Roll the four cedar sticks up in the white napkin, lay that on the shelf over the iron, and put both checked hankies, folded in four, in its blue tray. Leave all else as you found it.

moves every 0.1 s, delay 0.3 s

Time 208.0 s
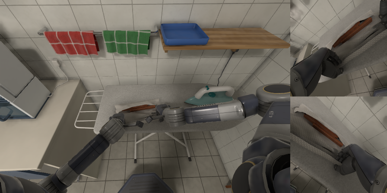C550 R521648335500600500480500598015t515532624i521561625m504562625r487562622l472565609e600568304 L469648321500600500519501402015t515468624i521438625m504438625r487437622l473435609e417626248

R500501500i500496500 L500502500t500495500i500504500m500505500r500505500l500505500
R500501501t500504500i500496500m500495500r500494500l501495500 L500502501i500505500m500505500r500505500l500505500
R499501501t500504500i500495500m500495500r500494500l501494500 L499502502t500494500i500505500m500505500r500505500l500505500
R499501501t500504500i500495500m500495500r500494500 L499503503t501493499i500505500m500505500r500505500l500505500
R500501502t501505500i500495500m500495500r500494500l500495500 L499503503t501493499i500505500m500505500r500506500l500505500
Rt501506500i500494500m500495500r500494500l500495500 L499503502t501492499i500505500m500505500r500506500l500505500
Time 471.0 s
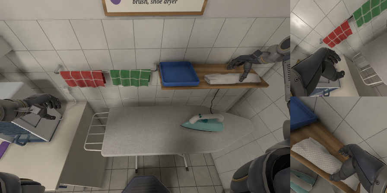C550 R622598376500600501485499599086t515496624i521598625m504597625r488598622l473595607e616578281 L401606318499600509508509401037t515479624i521427625m504427625r487427622l472426609e381584217

R496485496502501500500
R494484495502501500500
R491483495502501501500
R488483495502501501500
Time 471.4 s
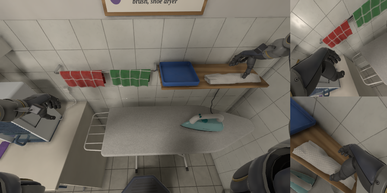C550 R621591376500600502486498599086t515496624i521598625m504597625r488598622l473595607e617574281 L401606318499600509508509401037t515479624i521427625m504427625r487427622l472426609e380584217

R486482494502501500500
R485481493502501500500
R485483493502501500500
R491490495
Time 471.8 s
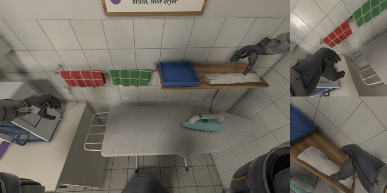C550 R617584374499600505487495599086t515496624i521598625m504597625r488598622l473595607e618573280 L401606318499600509508509401037t515479624i521427625m504427625r487427622l472426609e380584217

R497496498
hold
hold
hold
